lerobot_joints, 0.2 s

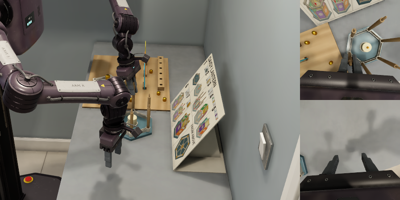R joints 65 45 -86 86 -75 -16 140, 481 -231 95, -1 0 -100, -19 -98 0, 64. L joints 75 44 -100 105 -61 -26 130, 471 143 125, 25 -7 -97, -28 -96 -1, 11. Torso joints 848. Base. Camera 768 -1345 1123, -12 82 -57, 98 18 4
{"right_j1.pos": 65.1, "right_j2.pos": 44.6, "right_j3.pos": -85.8, "right_j4.pos": 86.0, "right_j5.pos": -75.0, "right_j6.pos": -16.2, "right_j7.pos": 139.8, "right_grip.pos": 58, "left_j1.pos": 74.6, "left_j2.pos": 43.6, "left_j3.pos": -99.6, "left_j4.pos": 105.1, "left_j5.pos": -61.5, "left_j6.pos": -26.3, "left_j7.pos": 129.8, "left_grip.pos": 10, "t1.pos": 848.5, "forward.pos": 0.0, "left.pos": 0.0, "turn_left.pos": 0.0}

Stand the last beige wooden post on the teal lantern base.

{"right_j1.pos": 65.1, "right_j2.pos": 44.6, "right_j3.pos": -85.8, "right_j4.pos": 86.0, "right_j5.pos": -75.0, "right_j6.pos": -16.2, "right_j7.pos": 139.8, "right_grip.pos": 58, "left_j1.pos": 73.9, "left_j2.pos": 43.3, "left_j3.pos": -99.8, "left_j4.pos": 104.5, "left_j5.pos": -60.6, "left_j6.pos": -26.6, "left_j7.pos": 129.2, "left_grip.pos": 0, "t1.pos": 848.5, "forward.pos": 0.0, "left.pos": 0.0, "turn_left.pos": 0.0}
